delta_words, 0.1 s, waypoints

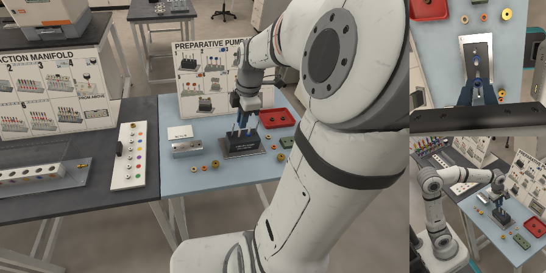R 121 443 467, 1 100 0, 18 0 -98, 18. Camera 1423, 0 74 67, 100 0 0

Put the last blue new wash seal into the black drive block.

R left 1 down 2 tipaway 0 close 4
